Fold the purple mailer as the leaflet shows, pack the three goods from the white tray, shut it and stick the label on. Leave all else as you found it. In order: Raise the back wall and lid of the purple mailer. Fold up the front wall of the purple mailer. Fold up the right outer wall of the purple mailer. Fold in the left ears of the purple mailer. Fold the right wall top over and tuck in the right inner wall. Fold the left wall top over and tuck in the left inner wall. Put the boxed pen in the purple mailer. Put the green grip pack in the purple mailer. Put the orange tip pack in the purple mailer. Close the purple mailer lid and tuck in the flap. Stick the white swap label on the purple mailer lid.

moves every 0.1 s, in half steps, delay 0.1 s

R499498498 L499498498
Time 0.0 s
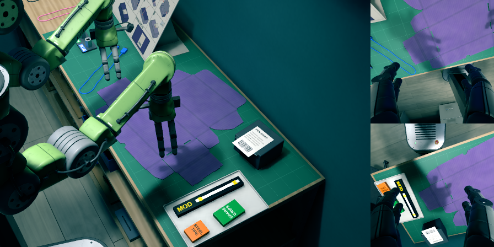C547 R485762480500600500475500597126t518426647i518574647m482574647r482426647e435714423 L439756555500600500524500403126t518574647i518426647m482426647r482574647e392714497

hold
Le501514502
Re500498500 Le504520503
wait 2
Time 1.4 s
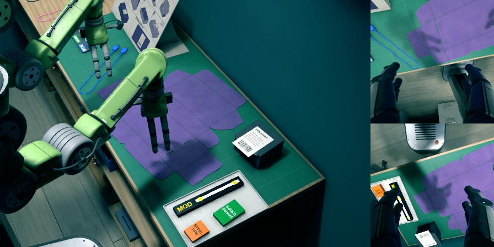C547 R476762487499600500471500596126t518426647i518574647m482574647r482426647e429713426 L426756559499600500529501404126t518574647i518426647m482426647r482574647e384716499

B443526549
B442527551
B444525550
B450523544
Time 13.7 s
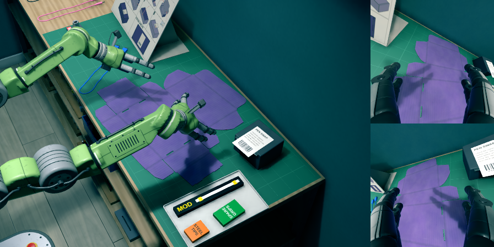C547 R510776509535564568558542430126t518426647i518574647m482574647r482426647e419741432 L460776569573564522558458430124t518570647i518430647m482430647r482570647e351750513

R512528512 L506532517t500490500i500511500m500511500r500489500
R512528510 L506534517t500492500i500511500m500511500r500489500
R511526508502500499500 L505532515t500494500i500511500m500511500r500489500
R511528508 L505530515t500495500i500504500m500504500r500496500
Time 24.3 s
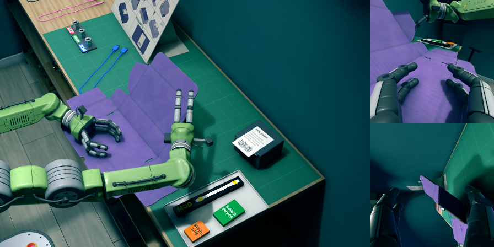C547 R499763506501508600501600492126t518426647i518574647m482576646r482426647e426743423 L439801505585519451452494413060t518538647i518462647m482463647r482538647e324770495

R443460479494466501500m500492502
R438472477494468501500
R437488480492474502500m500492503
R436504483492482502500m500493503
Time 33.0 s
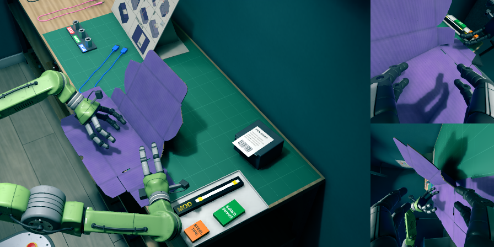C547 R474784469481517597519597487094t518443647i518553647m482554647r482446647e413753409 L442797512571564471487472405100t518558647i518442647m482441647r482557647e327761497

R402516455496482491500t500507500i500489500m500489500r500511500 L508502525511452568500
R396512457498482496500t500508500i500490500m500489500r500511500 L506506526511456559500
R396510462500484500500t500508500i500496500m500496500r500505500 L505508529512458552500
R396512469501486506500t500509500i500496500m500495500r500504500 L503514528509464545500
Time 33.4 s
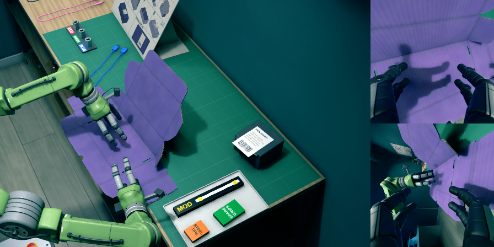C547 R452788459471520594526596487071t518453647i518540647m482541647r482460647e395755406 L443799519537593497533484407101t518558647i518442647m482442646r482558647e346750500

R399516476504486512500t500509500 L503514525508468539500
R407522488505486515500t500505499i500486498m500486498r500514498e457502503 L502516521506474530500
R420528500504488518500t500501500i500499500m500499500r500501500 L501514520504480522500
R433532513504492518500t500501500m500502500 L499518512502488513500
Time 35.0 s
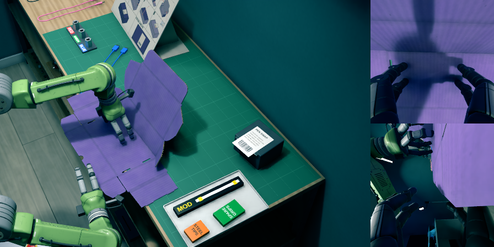C547 R424805474466503594501600497060t518462647i518538647m482538647r482462647e380763409 L444804525511599507555500416101t518558647i518442647m482441646r482558646e362743503

R508458507 Lm500503502r500501501
R506444504497496499500
R512444507497490499500
R520446514495490498500i500496499 Lm500504502
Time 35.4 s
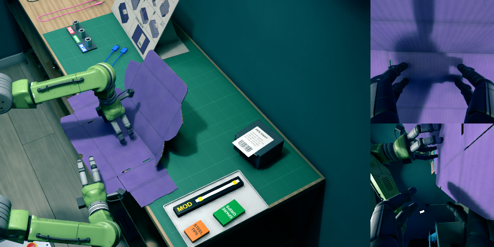C547 R425796475465505593502600495068t518462647i518546647m482538647r482462647e379760409 L444804525511599507555500416101t518558647i518442647m482441646r482558646e362743503

R529448522494496496500i500490499
R537452531491500495500i500486499
R543460537490502494500i500484499 Lr500501501
R547472541488502493500i500484499
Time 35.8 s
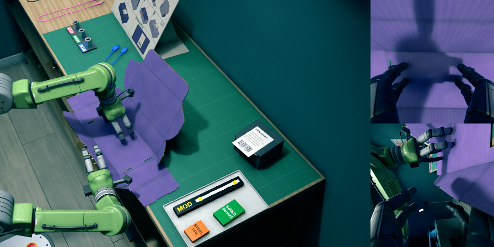C547 R430788478463511592503599489067t518462647i518545646m482538647r482462647e381758410 L444804525512599508556500417101t518558647i518442647m482441647r482558647e362743503

R549484541488502493500i500485499
R545496536489502492500i500486500
R540504532492502493500i500487500
R533510526493500495500
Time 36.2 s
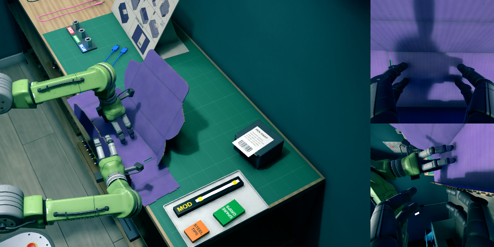C547 R440786486465521591507598480055t518462647i518533646m482538647r482462647e389756412 L444804525512599508556500417101t518558647i518442647m482442647r482558647e362743503

R525512519
R509502500i500499500
R489492478504502500500i500502500 Lm500504502
R472490462510500502500i500505500
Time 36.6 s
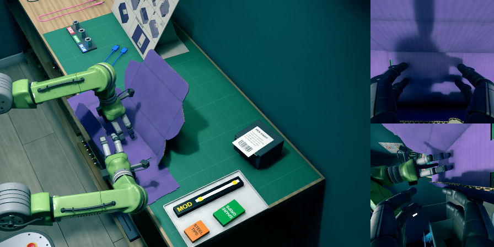C547 R442787487465523591508597478050t518462647i518528646m482538647r482462647e392756413 L444804525512599508556500417101t518558647i518442647m482442647r482558647e362743503

R464496455513500505500i500507500 Lm500504501
R466506454516500505500i500508501 Lm500504501
R469516455516500505500t500502500i500502501m500498500r500502500
R484524450t500503500i500496500m500496500r500504500 L492530497504502494500r500499500
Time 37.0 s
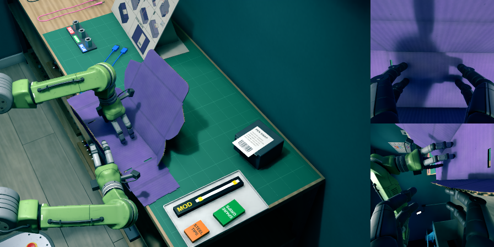C547 R435786476466512593504599489056t518462647i518535647m482537647r482463647e383757410 L444804525512599508556500417101t518558647i518442647m482442646r482559647e362743503

R501526444504500503500t500514497i500479495m500480496r500520496 L491530495510502484500
R518526442501502502500t500526493i500464487m500463488r500537488 L488528495512504479500
R528526444t500499500i500506501m500502500r500498500 L489528496512504479500
R536526447500502500500m500515504r500485504 L492530497509502487500m500505502
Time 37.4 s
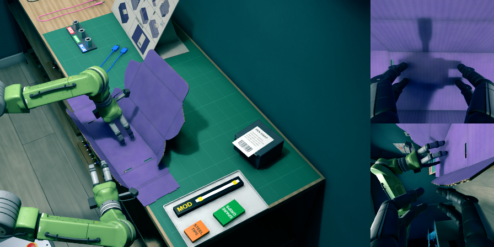C547 R436791466467510594503600491012t518482643i518509640m482512641r482488641e385757408 L444804524522597514555500417101t518558647i518442647m482441646r482559646e356746501

R538524450 L493530499r500499501
R526516467t500496501
R512508488 Lm500506502
hold
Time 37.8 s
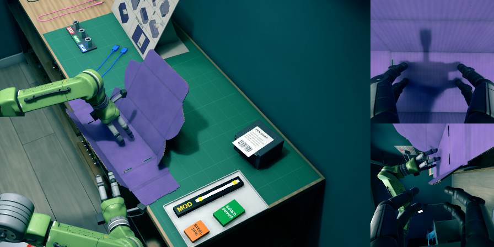C547 R442794457467509594503600491050t518467646i518533647m482532647r482468647e393757406 L444803524525595517555500417101t518558647i518442647m482441646r482558646e352748500

Lr500499502
hold
hold
L496532500
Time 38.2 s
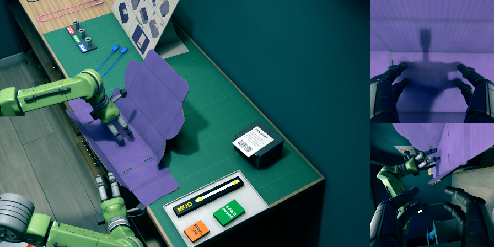C547 R442794457467510594503600491050t518467646i518533647m482533647r482468647e393757406 L443803524526595517555500417101t518558647i518442647m482442647r482559647e352748500

R502502504 Lm500506502r500498501
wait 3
R525490519500498500500 Lr500498501
R545478533500494500500
R550472542497492499500e547496510 Lm500507502e492510497
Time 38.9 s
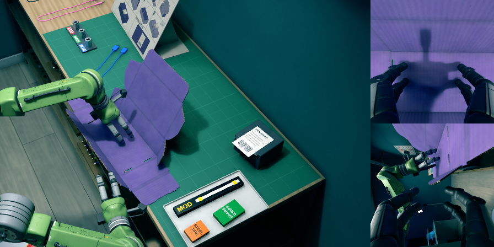C547 R443794458467510594503600491050t518467646i518533647m482533647r482468647e394757406 L443803524526595517555500417101t518558647i518442647m482441647r482558647e352748500

R539478543498494501500e537496513
R529482546500494500500
R521488548500492500500
R518498551499490498500i500499500
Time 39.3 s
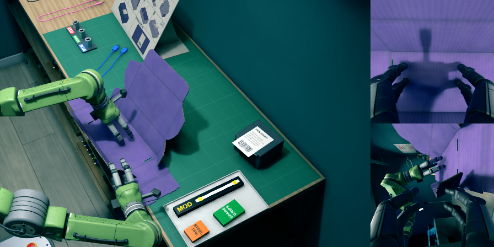C547 R452789468461510591504600491051t518467646i518534647m482533647r482468647e406755410 L444803524526595517555500417101t518558647i518442647m482441647r482558647e352748500

R515506544500492500500
R503502496500500500500i500499500 Lm500508502e490520498
R488500444499512498500t500502500i500497500m500497500r500503500 Lm500508502
R483524421497520495500t500505500i500495500m500495500r500505500 Lm500508501
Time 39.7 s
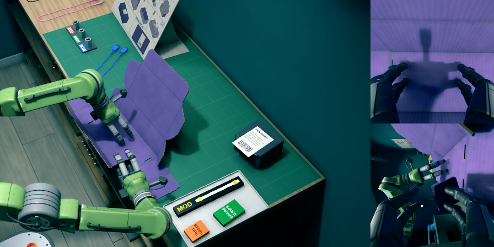C547 R454789473457510590504600491050t518467646i518533647m482533647r482468647e410754411 L444803524525595517555500417101t518558647i518442647m482441647r482558647e352749500

R488554426498524492500i500495500m500495500r500505500
R497576435497528490500t500505500i500495500m500495500r500505500 Lm500508501
R504582445495530489500t500505500i500495500m500495500r500505500 Lr500497501
R514584455494530487500t500504499i500494498m500494498r500507498 L496532500500502500500m500508502
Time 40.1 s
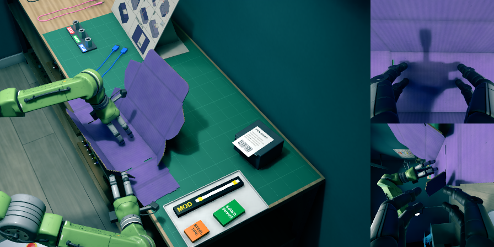C547 R452800456476513596508599488038t518473646i518527647m482527647r482473647e397760404 L443803524526595517555500417101t518558647i518442647m482442646r482559646e352749500

R521582465492528488500t500513496i500480494m500480494r500520493
R530578474494524492500t500503499i500496499m500496499r500504499
R534572483495520494500t500497501i500505502m500505502r500494502 Lr500496501
R535560489495516494500 Lm500509502
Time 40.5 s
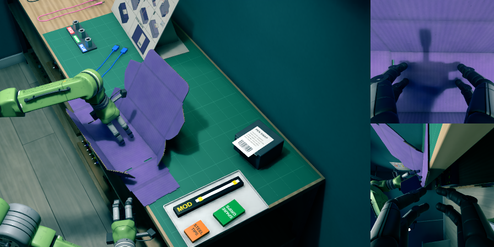C547 R456814450493517598512598484016t518482644i518515643m482514643r482487643e396764403 L443803524526595517555500417101t518558647i518442647m482441646r482559646e352749500

R530544494496510496500t500497502
R524520499496506497500t500499501
R516498505
R507464505493498499500 Lm500510503
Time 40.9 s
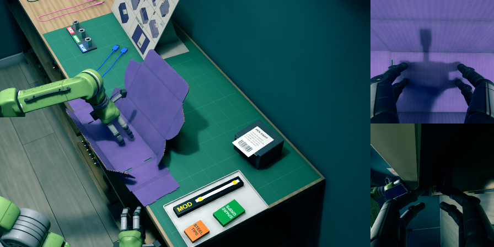C547 R463823448501519598514597481032t518476647i518524646m482523646r482476646e402766401 L444803524526595517555500417101t518558647i518442647m482441646r482558646e352749500

R505434502490492498500 Lr500496502
R504424500482486495500
R504430503476480492500
R502434508465474488500e497472513
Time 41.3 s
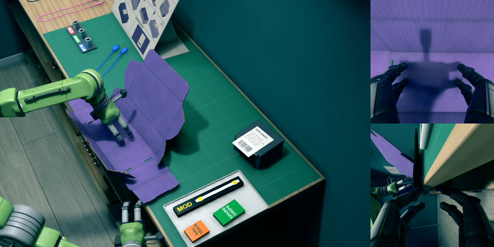C547 R463813448497526596517595475032t518476647i518524646m482523646r482476646e398763402 L443803524526595517555500417101t518558647i518442647m482441647r482558646e352749500

R501436511456470488500e503472516 Lm500510502
R499438516454470489500
R500442527458474492500t500498500
R506446548472480498500
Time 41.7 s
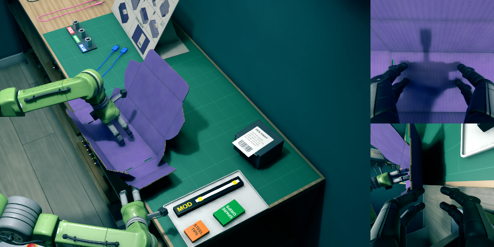C547 R463800448483552584531583454031t518478646i518524646m482523646r482476646e398757405 L444803524526595517555500417101t518558647i518442647m482441647r482558647e352749500

R509448567486486503500 Lm500511502
R494454574497490508500t501497501
R473458571503492510500t501497501 Lr500495502
R460468569505492511500
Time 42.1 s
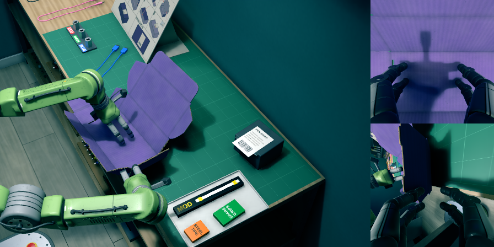C547 R462789461473562574536578448031t518477646i518524646m482523646r482476646e401750411 L444803524525595517556500417101t518558647i518442647m482442647r482559647e352749500

R458478565505492511500 Lr500495502
R463490561504492512500t500497501 Lr500495501
R466498557503492510500
R468506553502492508500t500497501 Lr500494501
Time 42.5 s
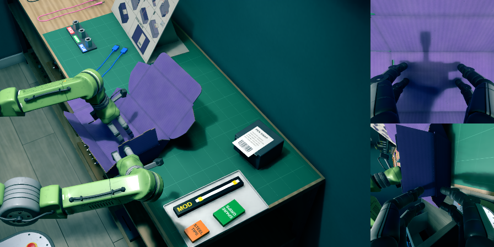C547 R454785472466558574533581451032t519477646i518524646m482523646r482476646e400749413 L444803524526595517555500417101t518558647i518442647m482442647r482559647e352749500

R468514549502492508500 Lr500494501
R475518544502492508500t499497501
R480520537501492506500
R488516521500494504500
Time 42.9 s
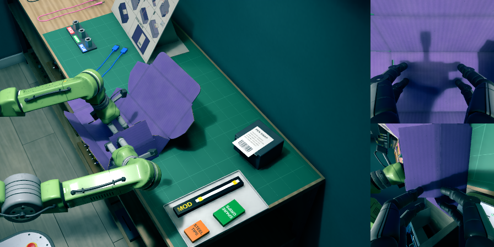C547 R447787482458555572531584455033t518475647i518524646m482524646r482476646e400750417 L444803524525595517556500417101t518558647i518442647m482441647r482559646e353749500

R495508512i500500501
Rt500501499 Lm500512502
Rt500502499
Ri500501501
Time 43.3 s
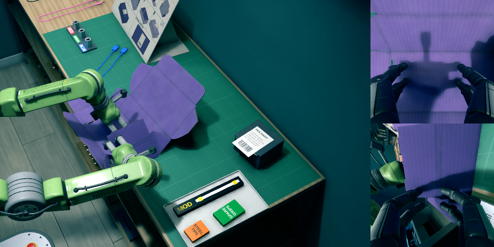C547 R446788484456554571531584455034t518474647i518524646m482524646r482476646e401750417 L444803524526595517556500417101t518558647i518442647m482441647r482558646e352749500

R500502500500500500500e497506499
R512490483497504495500e496502493 Lr500494502
R524478463493506490500i500501501e496496488
R535476449491506491500 Lr500493502
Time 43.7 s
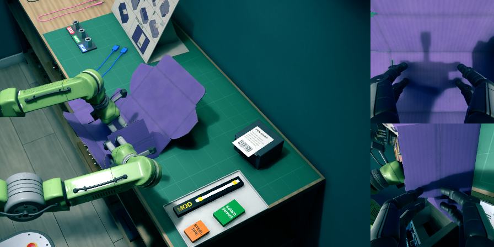C547 R447788482457555572531583454032t518475646i518524646m482524646r482476646e400750417 L444803524525595517556500417101t518558647i518442647m482442647r482559646e352749500

R542484441491504491500
R551494428485506483500t501500500 Lm500512502
R558498418477508476500
R545482433474506475500i500499499 Lr500492502
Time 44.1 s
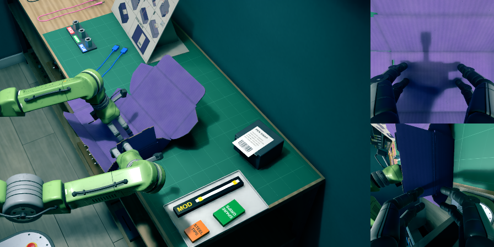C547 R457784468468566568537575445033t519476646i518525647m482524646r482476646e402747413 L444803525526595517556500417101t518558647i518442647m482442646r482559646e352749500

R530454461473502477500
R527422491467500478500
R530406516461500475500e520448528
R528414540457500472500e523454542 Lr500491502
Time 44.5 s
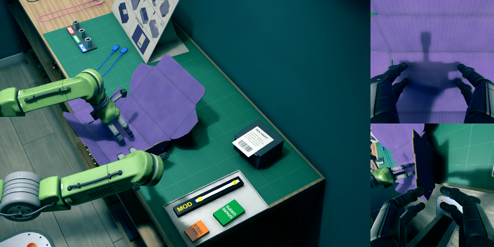C547 R463776460479580556546559433032t519476646i518524646m482524646r482476646e402742413 L444803524526595517555500417101t518558647i518442647m482442646r482559647e352749500

R523438551461500475500 Lr500491502
R512468539474500484500 Lr500491502
Lr500491501
R501500502
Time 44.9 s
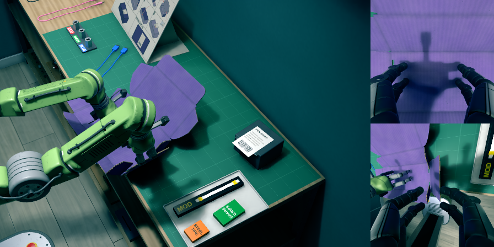C547 R468763467494594533553531421032t519476646i518524646m482524646r482476646e406734422 L444803525526595517555500417101t518558647i518442647m482442646r482559647e352749500

hold
hold
Lr500491502
R495514521500500496500 L493524499
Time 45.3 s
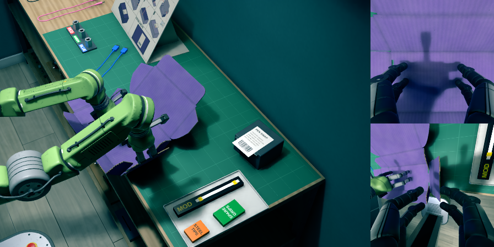C547 R468763467494594533553531421032t519476646i518524646m482524646r482476646e406734422 L444803524525595517556500417101t518558647i518442647m482441646r482559646e353749500

R482538549500502487500 L493508499m500513502r500490502
R470558575499502480500e456558515 L496490520496500496500
R464564585497502477500 L503470556490496489500
R461562584498502474500 L509452587486492480500m500504501r500501500
